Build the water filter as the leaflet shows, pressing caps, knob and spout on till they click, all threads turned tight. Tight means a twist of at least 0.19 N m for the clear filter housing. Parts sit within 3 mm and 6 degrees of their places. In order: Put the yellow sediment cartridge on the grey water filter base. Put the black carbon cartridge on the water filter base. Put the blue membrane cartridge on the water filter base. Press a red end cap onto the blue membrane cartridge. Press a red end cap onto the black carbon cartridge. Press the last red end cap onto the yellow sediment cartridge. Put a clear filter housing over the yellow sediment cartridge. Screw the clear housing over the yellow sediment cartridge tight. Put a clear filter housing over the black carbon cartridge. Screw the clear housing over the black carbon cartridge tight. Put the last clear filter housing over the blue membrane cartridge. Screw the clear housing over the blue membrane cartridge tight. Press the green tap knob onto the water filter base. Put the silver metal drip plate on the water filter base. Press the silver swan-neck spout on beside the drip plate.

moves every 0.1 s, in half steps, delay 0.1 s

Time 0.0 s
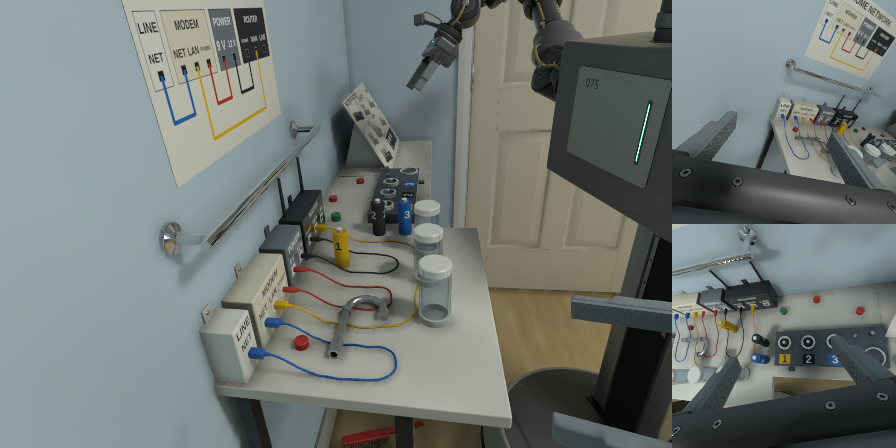C527 R545549529438578489499513599110e637496575 L537565310416514553551488585110e639597286

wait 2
R499502504498500499500
R496508507496500501500
R492514512491500502500
R487522517487500502500
R483528516483500501500
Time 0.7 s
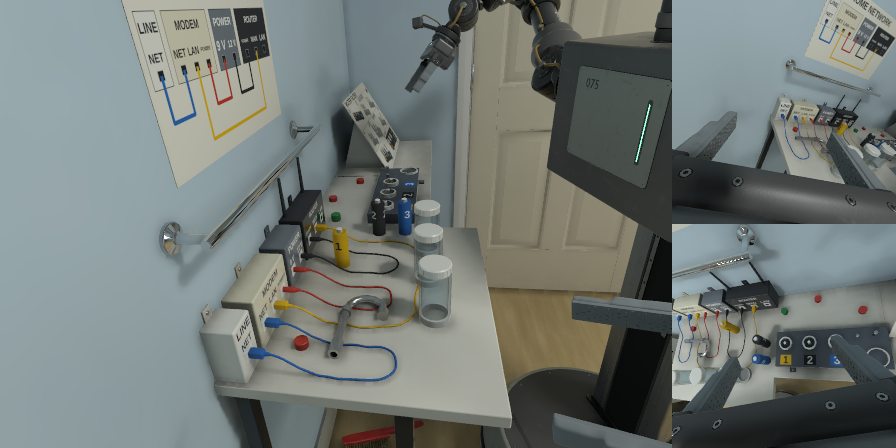C527 R543552531437577485499518598110e637502579 L537565310416514553552488585110e639597286

R479538514481498501500
R474548509482494499500
R467558498482490499500e462594536
R460566486480488496500e444600533
R454574471480484496500e429606527
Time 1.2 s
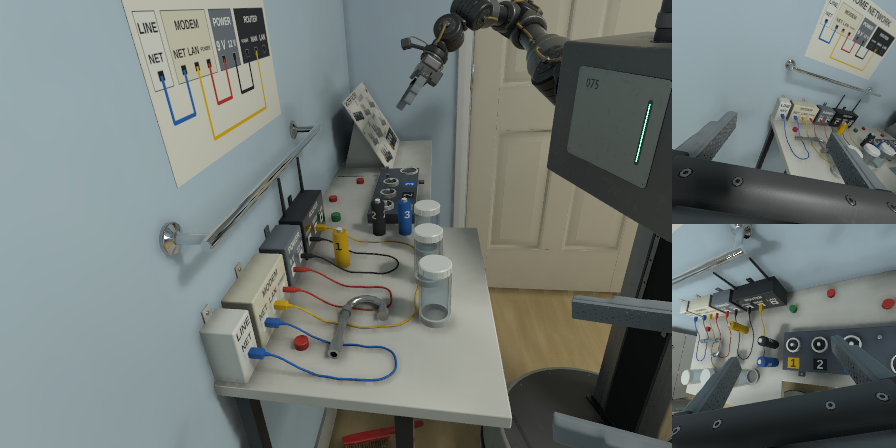C527 R536564532440573469494535594110e629524588 L537565310416514553552488585110e639597286

R451578456485478495500e415604518
R448580436489472495500e395596508
R448578417494468494500e383586494
R450574403499464496500e374566481 Le502500501
R454570396506462495500e367550470
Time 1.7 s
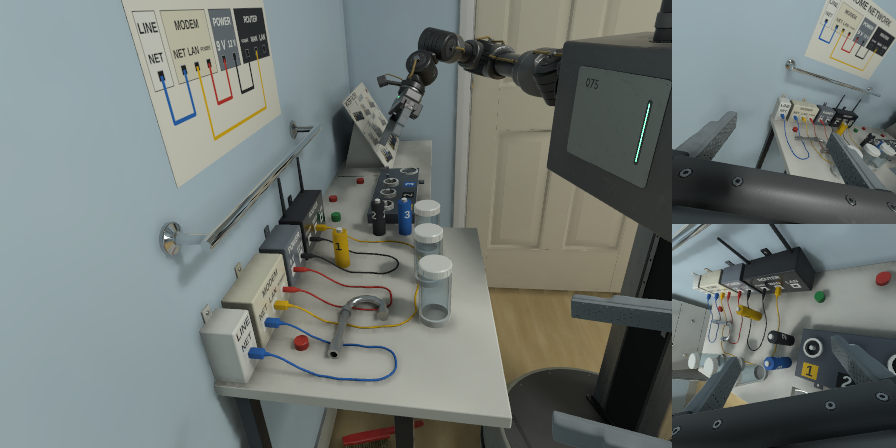C527 R524583516454573449474543586110e603546588 L537565310416514553551489585110e639597286

R459560394511458497500e369530458
R465558393517456499500e366514447
R470552399521456500500e372494440
R476546413527458502500e382478435
R480538429530462503500e395464433
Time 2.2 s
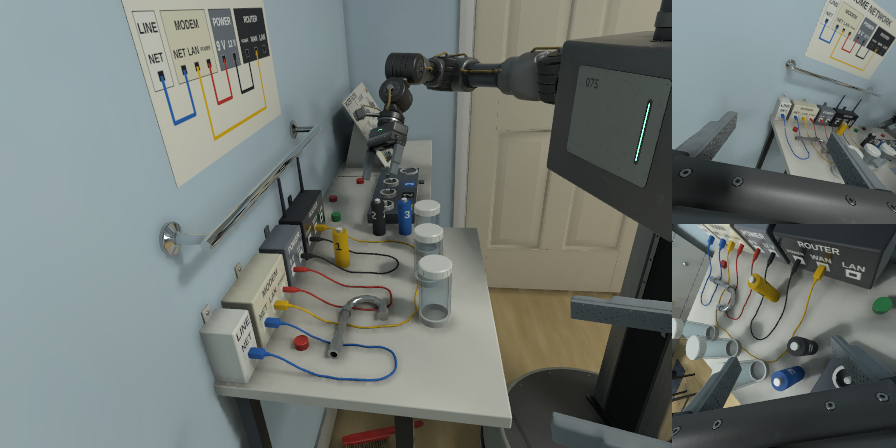C527 R516597491474581448444531577110e572548575 L537565310416514553551488585110e639597286

R482532442532464505500e409456428
R483528459531468507500e427454438
R483522472531470507500e438452442
R484516483529476507500e450454445
R486510490525480506500e459458448
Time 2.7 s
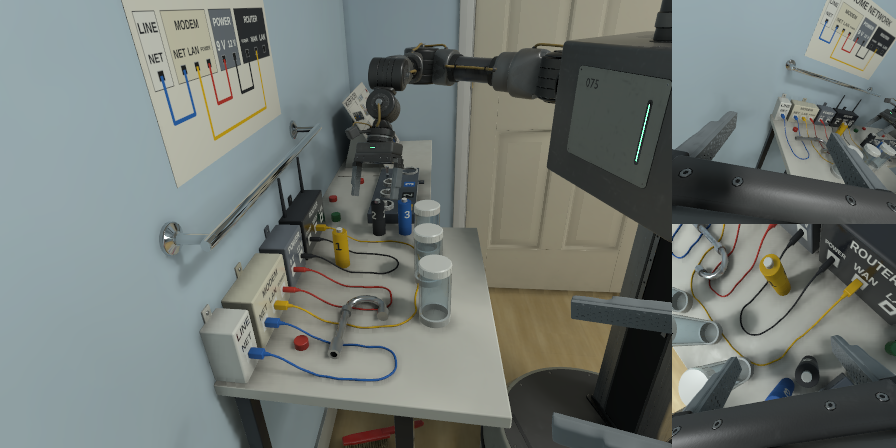C527 R511604481481591464424509564110e554537559 L537565310416514553551488585110e639597286

R487504494519486506500e472464460
R492502500513490504500e483478474
R496500501508494502500e490486484
hold
hold
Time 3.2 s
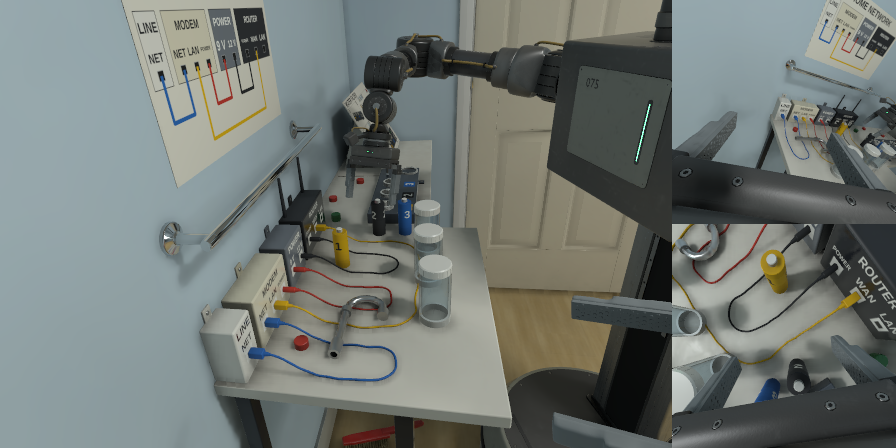C527 R509604480481594473418500558110e550532553 L537565310416514553552489585110e639597286

R500500500
hold
R500500500500500500491
R490492491
R478480475500500500471
R457476447
R440484423500500500475
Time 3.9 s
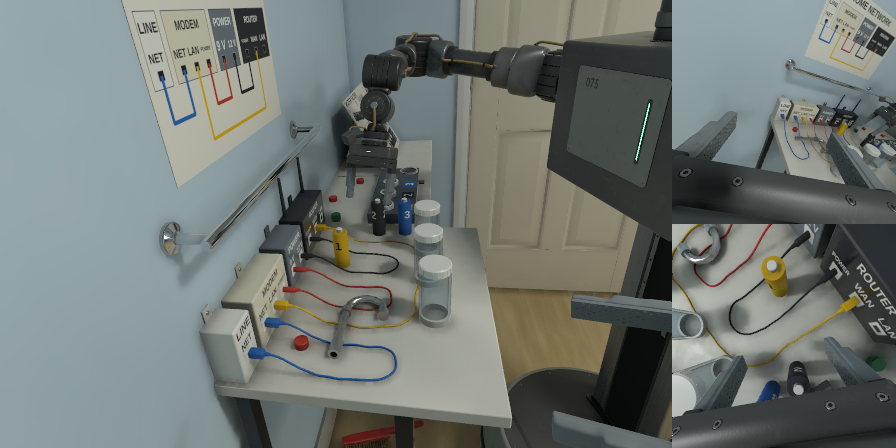C527 R507602477481594473418500558081e546530548 L537565310416514553551489585110e639597286

R427498409
R423506408500500500491
R435512424
R454518444
R476518470
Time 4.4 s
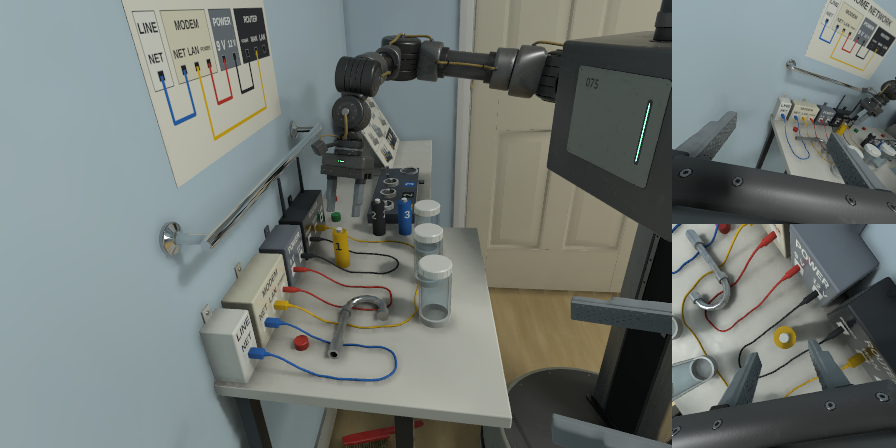C527 R490602457482594473418501558058e535530526 L537565310416514553551488585110e639597286

hold
hold
hold
R500500500
R500506500
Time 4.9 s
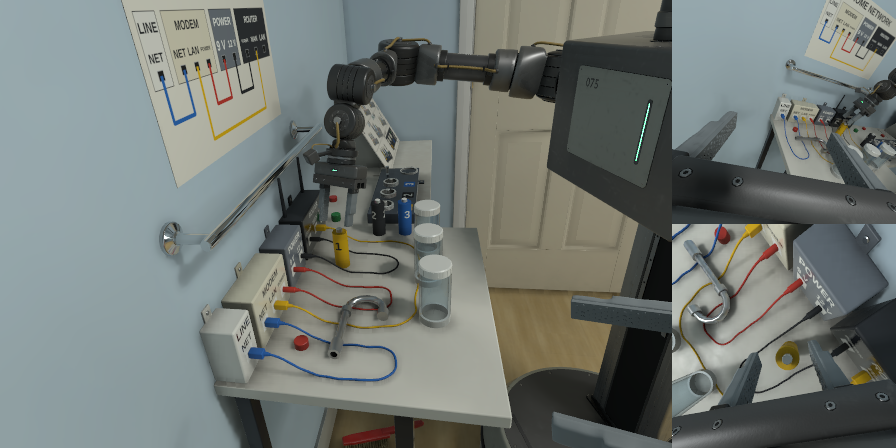C527 R489604454481594473418500558058e535531524 L537565310416514553552489585110e639597286

R500526500
R501546502
R501566502
R501570502
R502566501
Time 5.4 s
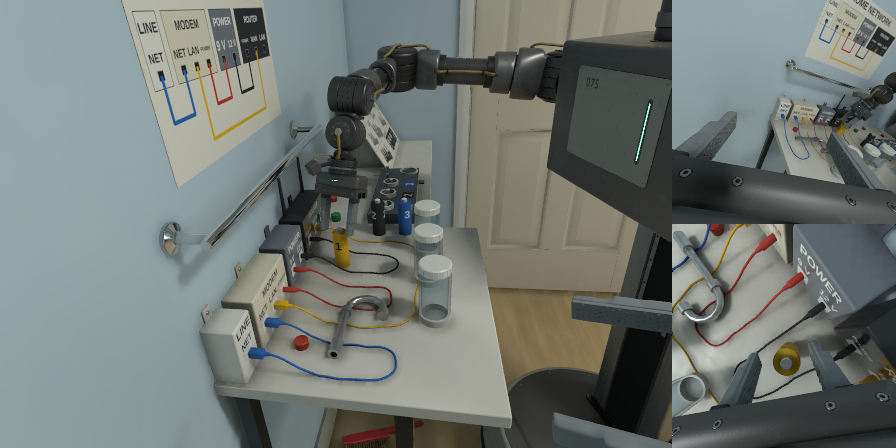C527 R489614454481594473418500558058e534538524 L537565310416514553551488585110e639597286

R502550501
R502528501
hold
hold
R500500500500500500468
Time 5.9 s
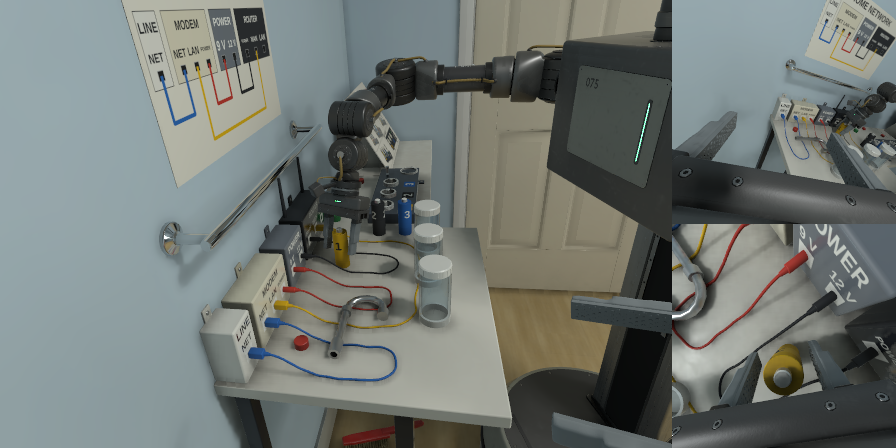C527 R489622454481594473418500558058e533543524 L537565310416514553551489585110e639597286

hold
hold
hold
hold
hold
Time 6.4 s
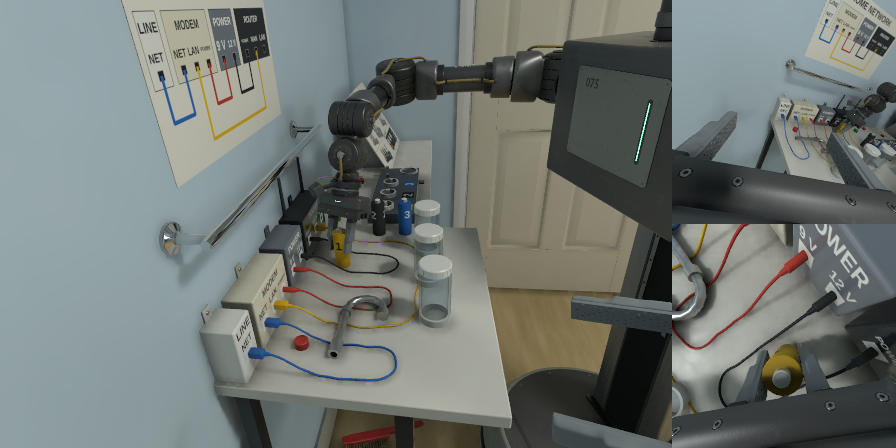C527 R489622454481594473418500558033e533543524 L537565310416514553551488585110e639597286

hold
R500500500500500500493
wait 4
R500472500e501478502
R501444502500502500500e505456506
R507412517499510502500
R519406535502520501500
R530412559500528500500
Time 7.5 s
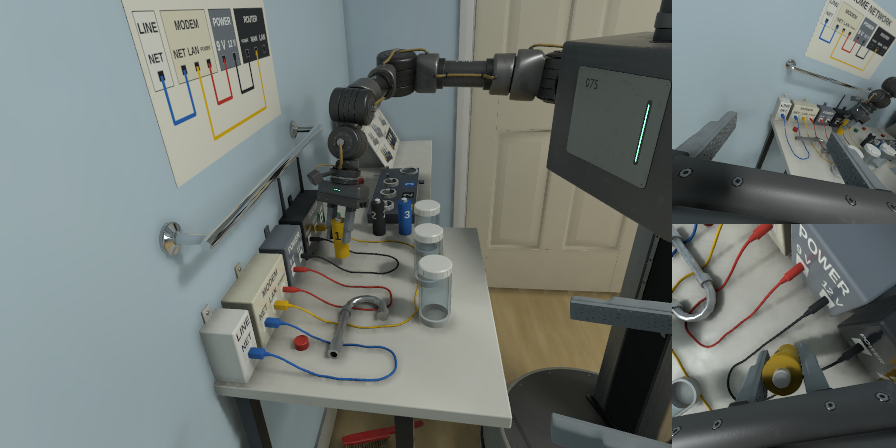C527 R490611456479594473421500561033e535533527 L537565310416514553551488585110e639597286

R543430580501532498500
R552452597500536500500e550458584
R555460602500538500500e556456584
R556466605500540500500e563454582
R557470603501540498500e565458574
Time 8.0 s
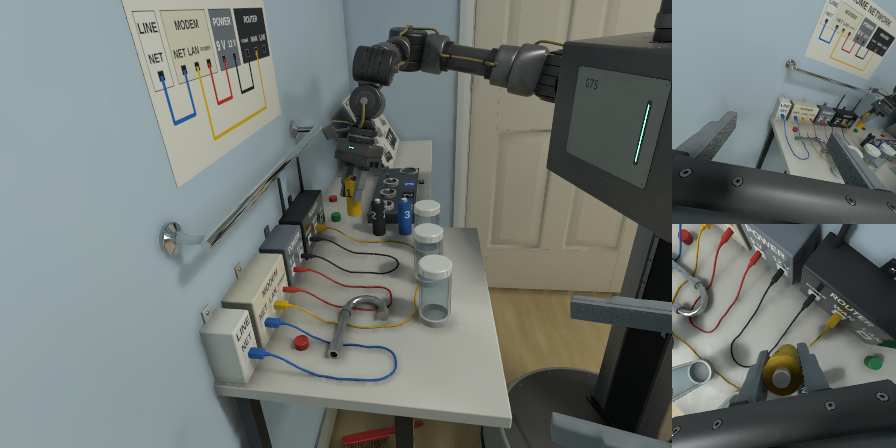C527 R501596477472594481442500581033e547523547 L537565310416514553552489585110e639597286

R556472605501540498500e570460571
R556478605501540498500e575464569
R558490605501540498500e576470565
R557512601501538498500e569494561
R544546582500534500500e548522550
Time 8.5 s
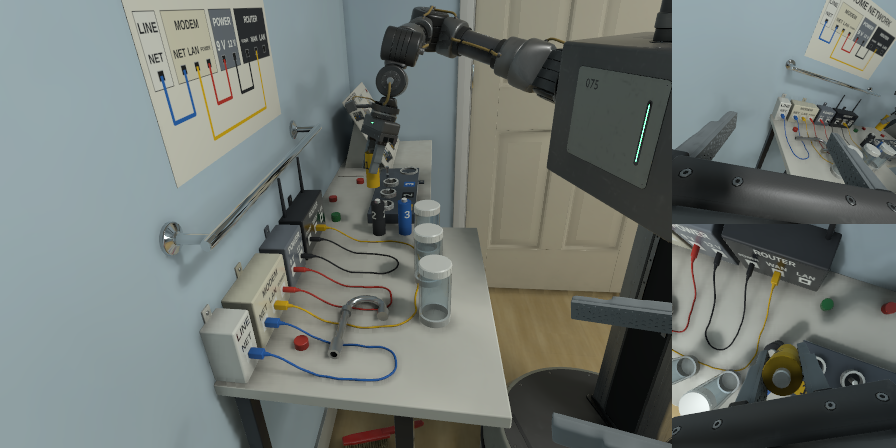C527 R514591503468594491472500596033e565516564 L537565310416514553552488585110e639597286

R529578555500530500500e518540531
R514584529501522498500e495542511
R503566509501514498500
R500536500
hold
